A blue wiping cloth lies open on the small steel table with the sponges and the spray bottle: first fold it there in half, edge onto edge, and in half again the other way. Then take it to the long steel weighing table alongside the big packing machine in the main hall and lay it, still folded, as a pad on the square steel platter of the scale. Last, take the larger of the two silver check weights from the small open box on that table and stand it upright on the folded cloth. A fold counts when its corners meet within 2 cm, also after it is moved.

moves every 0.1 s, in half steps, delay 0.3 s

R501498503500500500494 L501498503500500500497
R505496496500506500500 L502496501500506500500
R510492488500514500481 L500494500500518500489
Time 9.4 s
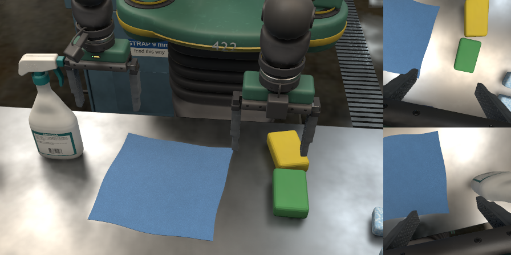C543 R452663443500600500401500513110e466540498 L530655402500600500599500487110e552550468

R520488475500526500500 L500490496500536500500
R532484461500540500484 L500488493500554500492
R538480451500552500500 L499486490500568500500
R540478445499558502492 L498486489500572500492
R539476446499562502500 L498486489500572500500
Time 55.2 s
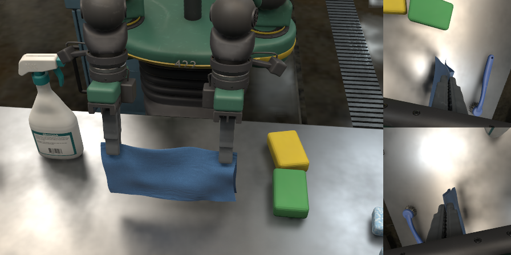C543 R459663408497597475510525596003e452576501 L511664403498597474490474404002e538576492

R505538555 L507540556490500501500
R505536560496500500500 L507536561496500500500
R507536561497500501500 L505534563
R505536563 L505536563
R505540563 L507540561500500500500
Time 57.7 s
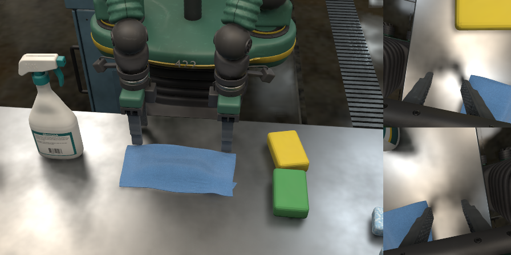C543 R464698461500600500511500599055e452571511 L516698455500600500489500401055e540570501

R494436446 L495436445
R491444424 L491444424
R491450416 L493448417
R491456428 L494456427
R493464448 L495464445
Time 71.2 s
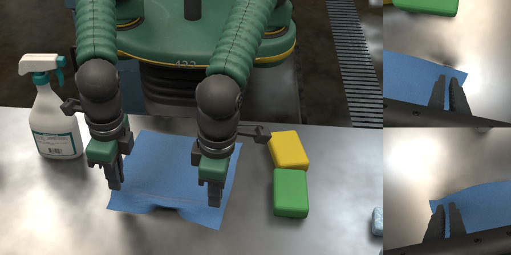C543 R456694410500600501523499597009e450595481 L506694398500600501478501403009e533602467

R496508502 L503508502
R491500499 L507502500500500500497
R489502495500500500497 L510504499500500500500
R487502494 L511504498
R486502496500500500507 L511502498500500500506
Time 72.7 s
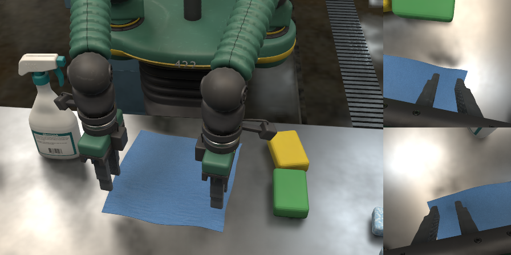C543 R455685416500600499524501597039e450584492 L509685405500600499476499403038e537588477

R515468543 L503468547
R507486519 L501484522
hold
R500500500
hold
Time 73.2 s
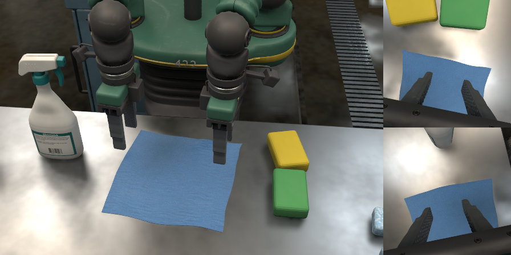C543 R461673432500600499524501597058e452575504 L511673422500600499476499403058e539577490

hold
hold
L501496503
hold
hold
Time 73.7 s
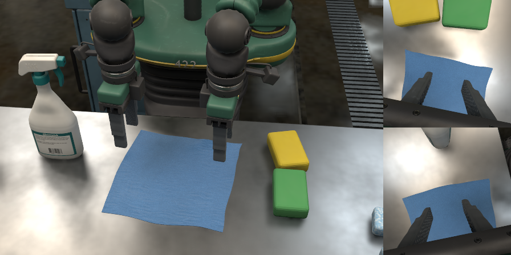C543 R461673432500600500524500597058e452575504 L511674422500600500476500403058e539577490

hold
R499524502 L501524503500498500500
R499552502500498500500 L502554501
R500574500500496500500 L501574498500496500500
R501580498500496500500 L500580496
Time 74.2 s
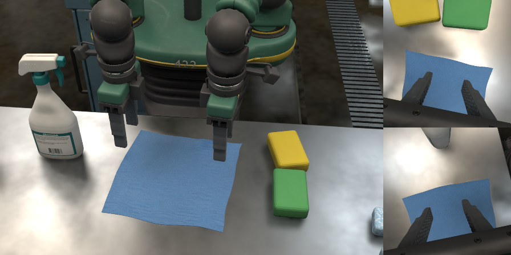C543 R461675432500600500524500597058e452575503 L511675422500600500476500403058e539577489

R502578501498496499500 L501578498499496502500
R501570503e495526466 L500570500
R501550503 L500548500
R499530502500500500493 L501530503498500499493
R502512501 L501514503
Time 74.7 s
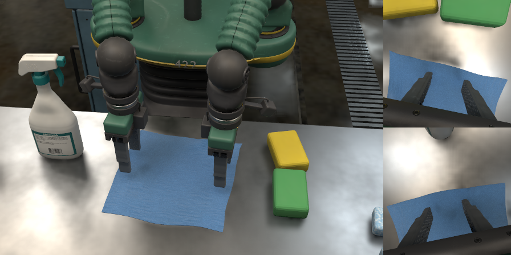C543 R462696432500600500521500598058e452581495 L512696421500600501479501402058e538584481

R502502501500498500488 L502502504500500500483
R503502502 L504504500
R504502500500500500490 L506504499500500500490
R506502499500500500490 L506504499500498500490
R504502500500500500490 L504504500500498500490
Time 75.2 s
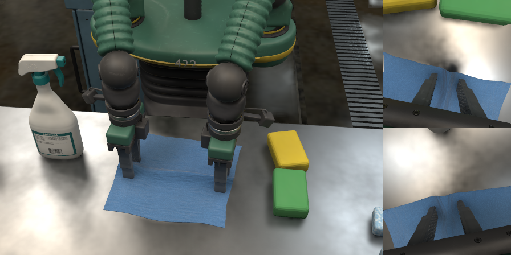C543 R462700432500600500520500598039e452583492 L512700421500600500479500402039e538586479

R504502500500500500490 L507504500500500500490
R504502500500500500490 L504504500500500500490
R506502499500500500491 L506504499500500500490
R504502500500500500495 L504504500500500500495
R504502500501500498495 L506504499500500500495
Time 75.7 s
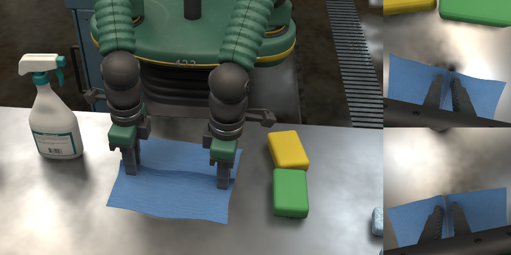C543 R463700432500600500521500598011e453583492 L513700421500600500480500402010e538586479

R504502500 L506504502
hold
hold
hold
R502488501 L502490504
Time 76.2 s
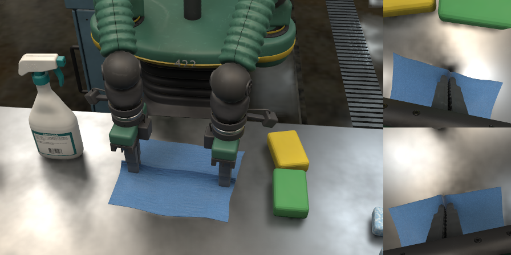C543 R463700431500600500521500598003e453584492 L513700421500600499480499402003e539585479

R501472503500498500500 L501472506501498498500
R497444505500496500500 L498444511500496500500
R494422510500496500500 L497422519500496500500
R494410517500494500500 L497410527500494500500
R497412524500492500500 L499410535500492500500
R500416531500492500500 L502416546500492500500
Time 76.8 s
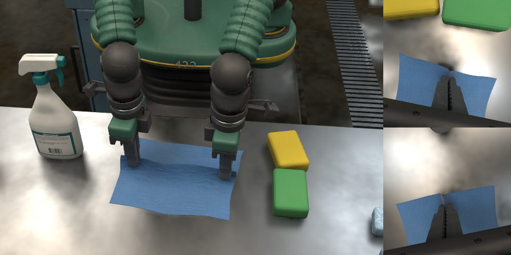C543 R463690432500600500519500598003e452579497 L513690422500600500482500402003e539581485

R502424542500494500500 L505424555503494499500
R505438555503494499500 L505438567503494499500
R507452568504494500500 L507452575504494500500
R508470581504496500500 L509470586506496499500
R509484591507500500500 L510484594507500500500
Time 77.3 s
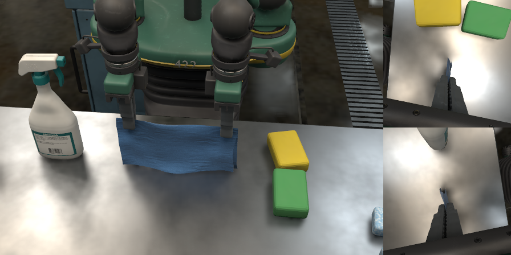C543 R463670441500600500512500599003e451570512 L514670435500600500488500401003e541570502

R509492598508500498500 L509492598508500498500
R509496598508500498500 L509494598510500499500
R509500598510500499500 L508498600510500499500
R509504598512500500500 L511504599513500499500
R511508595514500500500 L510508596515500498500
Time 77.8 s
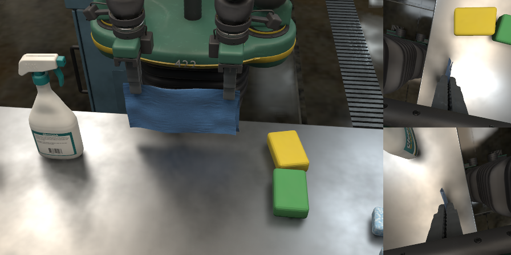C543 R465666464501600505511495599003e449565531 L516666459501600505490505401003e541564522

R509510586515500498500 L508512588515500498500
R506508565513500499500 L507510568513500499500
R504506545508500498500 L504506545
R502502523 L502502523504500500500
hold
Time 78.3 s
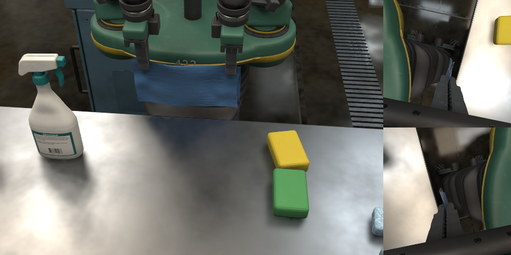C543 R468668487502599515510485598003e448563543 L519668482502599515490515402003e542564536

R502498501502500501500
hold
hold
hold
hold
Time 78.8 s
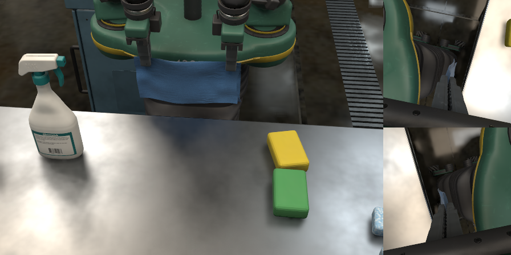C543 R468668490502598517510483598003e448563544 L519669484502598517490517402003e542564537

hold
L500498500
hold
hold
hold
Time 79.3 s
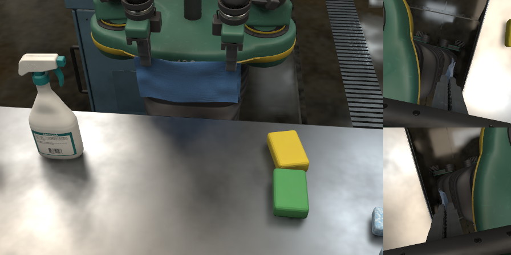C543 R468668490502598517510483598003e448563544 L519669484502598517490517402003e542564537

hold
hold
hold
hold
hold
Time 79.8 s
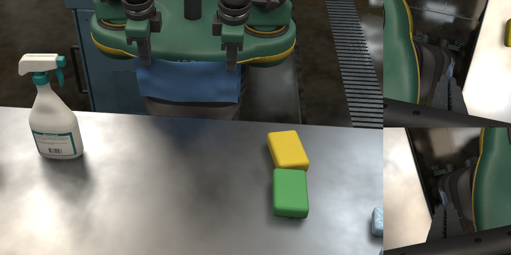C543 R468668490502598517510483598003e448563544 L519669484502598517490517402003e542564536

hold
hold
hold
R500516500503500499500 L500518500503500499500
R498538496 L500538496
R499554487506500499500 L499554487506500499500
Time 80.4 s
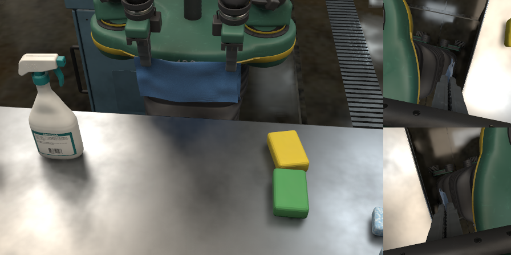C543 R468668490502598517510483598003e448563544 L519669484502598517490517402003e542564536

R498560480507500500500 L497560479507500500500
R496556465507500500500 L495556466507500500500
R495546452507500500500 L497546453507500500500
R493530439506500499500 L495530440507500500500
R492518431506500499500 L493518429507500500500
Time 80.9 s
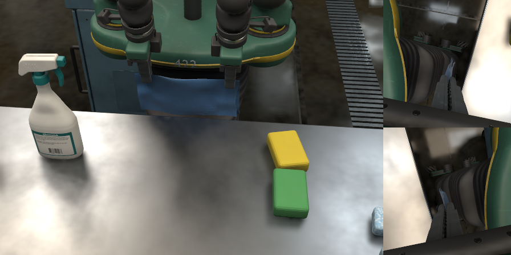C543 R468682485502597523510477597003e450565527 L518682479502597523490523403003e541565518

R491510424506500499500 L491510424506500499500
R493510422507500500500 L491510421506500499500
R493510417508500498500 L491510416507500500500
R491512414508500498500 L492510415507500500500
R491512414506500499500 L492512415506500499500
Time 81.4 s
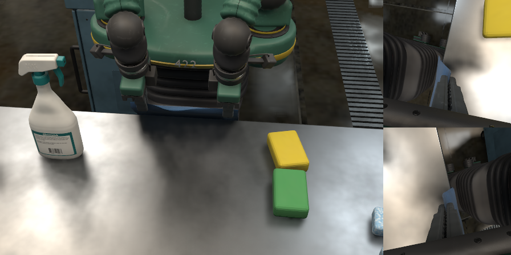C543 R466688466503595530510470595003e452574505 L516688460503595530490530405003e540574495

R490514418504500500500 L492514419506500499500
R490516425 L490516425
R493518429 L493518429
R493520432 L493520432
R494518435498500499504 L494518435497500501504
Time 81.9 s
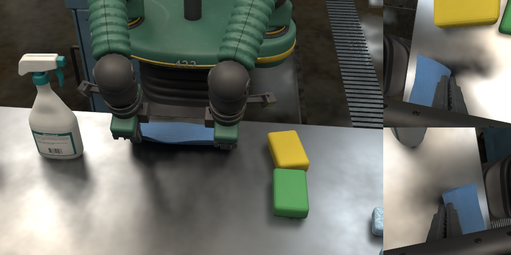C543 R463692443503593536510463593003e452589486 L514692438504593537490537408003e538589476

R494514446496500500500 L494512446496500500500
R495508464493500500519 L496506462493500500520
R497500479483500501500 L497500479485500502500
R500494486475500503524 L497496486475500503524
R500492486469500504500 L498494485469500504500
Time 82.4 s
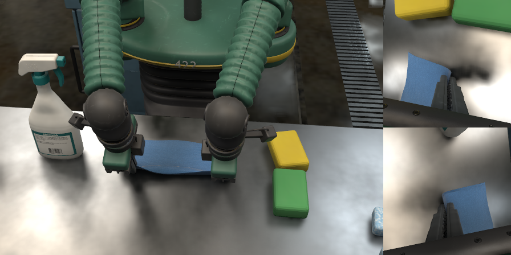C543 R461697428504594535510465593018e452602477 L512697422504594535490535407017e535602467

R498496480467500503518e495458530 L498496480467500503518
R497500472467500503500 L497500472467500503500
R495504466470500502500 L495504466469500504500
R497506463480500502500 L495506464480500502500
R496506462 L497504463490500501500
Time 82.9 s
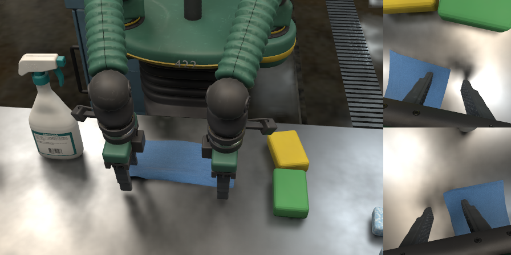C543 R461697422501600509511491599055e452592484 L512697416501600509490510401055e536591474

R496498462497500501500 L496498462
R494484468 L498484466
R498454485 L498454485
R499430509 L499428509
R504426545 L503426544
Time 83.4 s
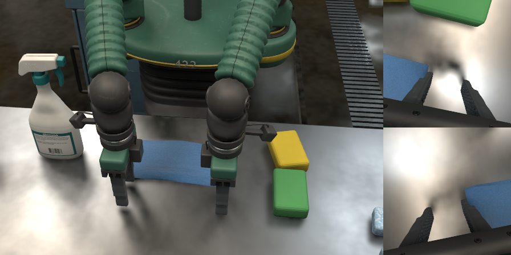C543 R460697412500600500510500599055e452594482 L511698406500600500489500401055e536594472

R507438575 L507438575
R509446591 L509446591
R509450591 L510450594
R508458581 L508458581
R507466564 L505468563
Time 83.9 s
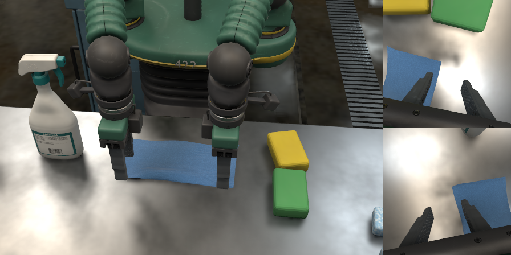C543 R461681424500600499510501599055e452581495 L512681418500600499489499401055e538580485

R504480535 L504482535
L501492513
R499500502
hold
R500498504500498500500 L499498502500502500500
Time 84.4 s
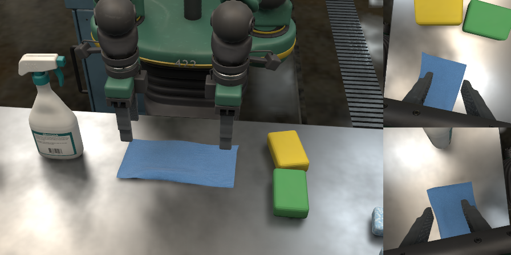C543 R462674437500600500511500599055e452573507 L513675431500600499489499401055e540572497

R505498508499490502500 L494498501502512501500
R510498511498476503500 L489498498502524501500
R518500516495456504500 L481500493503542502500
R524502522494440506500 L474502488505560503500
R528502527493428507500 L471504486506572506500
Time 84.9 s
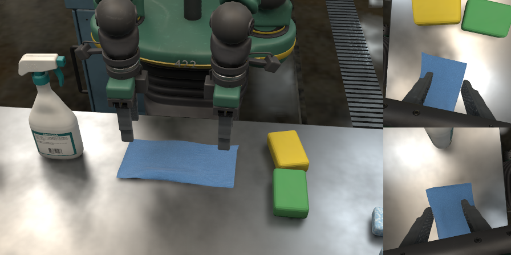C543 R463675438499600499502501600055e452573508 L512675431499600501481501402055e540573496

R532502527494424510500 L469504485506576506500
R534504529494424510500 L466504486506576506500
R538504526492424509503 L461504487506576506500
R547506527493424507500 L453508492506576506500
R555508525495424508500 L446508496506576506503
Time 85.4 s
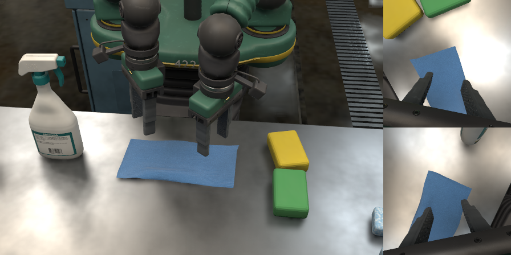C543 R471676444494599491442504581055e453570515 L504676427498600507426503432055e540579486

R559508523495426508500 L442510499506574506500
R559508523493432507500 L443510500506568506500
R546506517494448506500 L454508502505552503500
R530504512498466503500 L468502501502534501500
R516500508499484502500 L485500502499516502500
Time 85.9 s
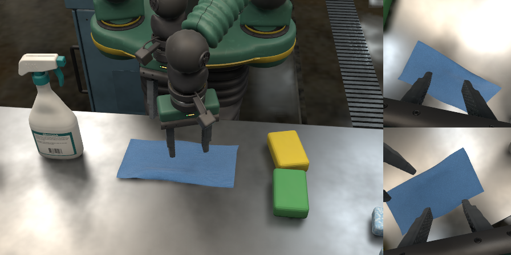C543 R485679450496598481403501526058e455568519 L491679425500599515400501494058e535590475

L496498502499506502500
hold
R499498502
L499498502
hold
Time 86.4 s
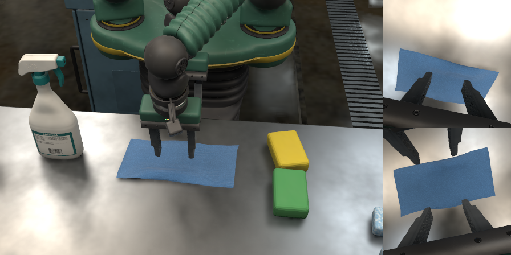C543 R489680451497598479401500510058e456568519 L487680425502599515401500511058e533593473

hold
R497498501
hold
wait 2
R502524501 L499524502
R501552498 L496552502500502500500
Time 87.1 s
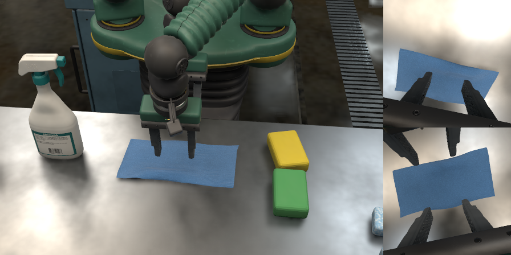C543 R489680451497598479401500511058e455568519 L486680425502599515401500510058e533593473

R499570497500502500500 L496570500
R499572497 L497572498500504500500
R500558500500502500500 L497558501
R501538503498502499497 L498538503499500502497
R501520503498500499497 L500518504
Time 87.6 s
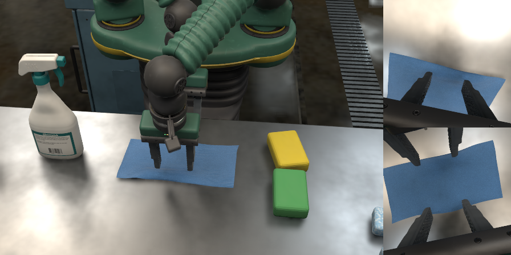C543 R489694450497598480401500512058e459572510 L486694424502599516401500512058e532598470

R501508503500500500490 L501508503498500499489
R499502502500500500500 L500504500
R498502499500500500490 L499504497500500500490
hold
R499502497500500500490 L501504498500500500490
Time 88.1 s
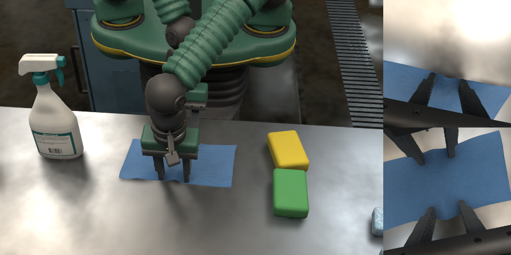C543 R489699450498598479401500513045e461574507 L485699425502599515401500512045e531600468

R498502496 L500504496
R498502496502500501490 L499504497500500500490
R498502496502500501490 L499504497500500500490
R497502498500500500492 L499502497501500498492
R497502498500500500492
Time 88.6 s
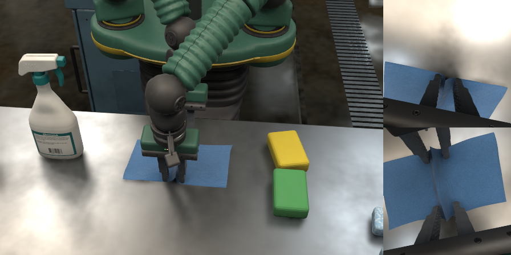C543 R489699449498598479401500513016e461575507 L485699424502599515401500512015e531601468

R497502498 L499504497
R498502496
R498502496 L499502497
hold
hold
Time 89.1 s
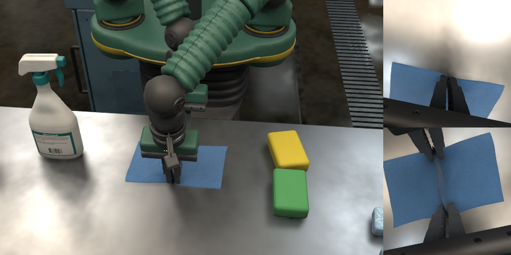C543 R489699449498598480401500513008e461575506 L485699423502599515401500512006e530602467

hold
R497492501 L500494500
R497480501 L500480500
R498460499 L500460500
R501442503 L501440503
R501428506499498502500 L501428506499498502500
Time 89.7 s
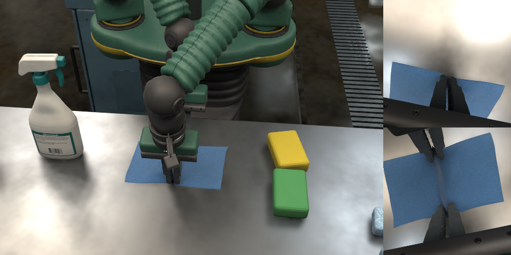C543 R489698448498598480401500513008e460574507 L485699423502599516401501512006e530601468

R500422507499494502500 L505422508500494500500
R500418507500486500500 L512416507500486500500
R499416509500478500500 L520414510500478500500
R499424516500470500500 L527424517500470500500
R501438522500462500500 L532438525502462501500
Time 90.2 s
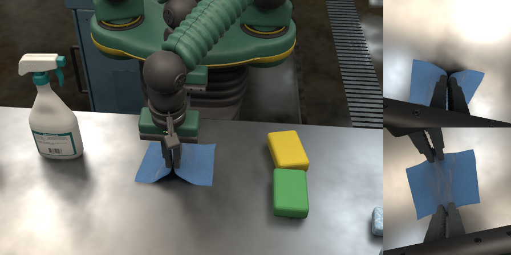C543 R489682449498598479400500509008e455569518 L486682423502599515400500509006e533593473

R498458525502454501500 L538458533503454499500
R499476528502450501500 L544474539503450499500
R500486531503446499500 L545486545503446499500
R502490534503444499500 L545490552503446499500
R503492537503444499500 L543492560501446498500
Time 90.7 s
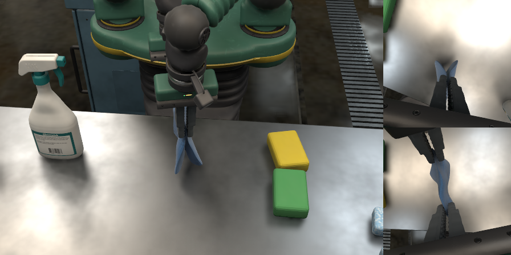C543 R489666453505598480403500476008e451565530 L494667429496599515403500476006e540581484

R502496539503446499500 L541494566504446498500
R503496540504446498500 L541496571506446499500
R507498542507446497500 L540498575507446497500
R507500545507446497500 L537498580508448495500
R508502548508448495500 L534500585509450496500
